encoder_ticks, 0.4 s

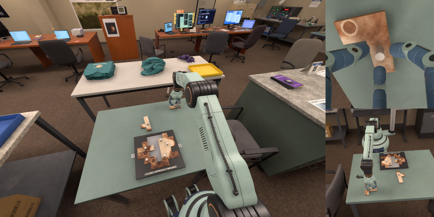R joints 14 53 53 3 65 -145, 627 -163 38, 0 0 -100, -64 77 0, 30, tips 0 -23 146, 20 11 146, -20 12 146. Torso joints 253. Base. Camera 49 180 663, 65 -26 -71, -37 -93 0
2210,2651,2655,2079,2786,395,30,0,-23,146,20,11,146,-20,12,146,253,0,0,2048

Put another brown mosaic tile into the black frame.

2210,2655,2659,2079,2776,394,27,0,-20,147,17,10,147,-18,11,147,253,0,0,2048
